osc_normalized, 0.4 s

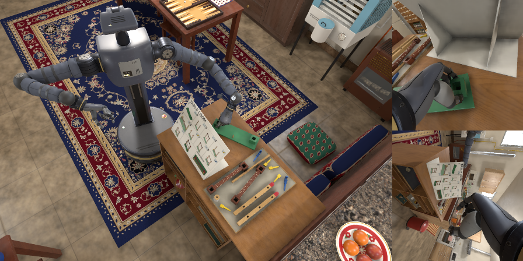R 437 -200 365, 79 21 -57, -26 97 0, 30, tips 15 16 124, 15 78 125, 6 43 74, -10 40 66, -21 39 60. L 444 463 40, -19 -28 -94, -84 54 1, 23, tips 8 -21 123, 16 -72 125, 6 -45 63, -10 -42 56, -22 -42 51. Base. Camera 1221 -34 1499, -46 20 -87, 34 94 4

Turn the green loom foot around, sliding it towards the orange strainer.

[0.000, 0.000, 0.000, 0.000, 0.000, 0.000, 0.36, 0.000, 0.000, 0.000, 0.000, 0.000, 0.000, 0.000, 0.000, 0.000, 0.000, 0.000, 0.000, 0.000, 0.000, 0.000, 0.165, -0.074, 0.000, -0.003, 0.003, 0.451, 0.84, 0.009, 0.002, 0.001, 0.000, 0.000, 0.000, 0.000, 0.000, 0.000, -0.001, -0.006, -0.007, 0.000, 0.000, 0.000, 0.000, 0.000, 0.000]
